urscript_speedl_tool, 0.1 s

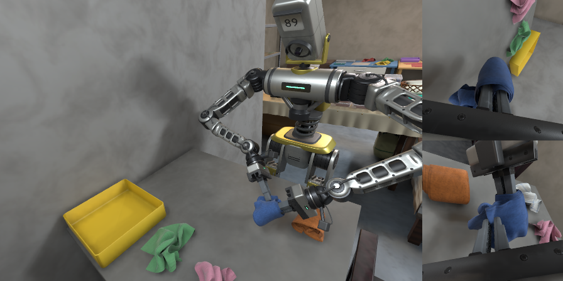R 162 535 561, 19 55 -81, -51 -65 -56, 7. L 159 533 497, -84 52 17, -53 -85 -6, 4. Base. Camera 637, -4 45 89, 100 8 0

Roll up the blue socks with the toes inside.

speedl(in_tool([-0.005, -0.003, 0.039, -0.08, 0.00, 0.00]), a=5) # right
rq_move(240) # right
speedl(in_tool([0.000, 0.000, 0.000, 0.00, 0.00, 0.00]), a=5) # left
rq_move(245) # left
set_base([0.000, 0.000, 0.00])
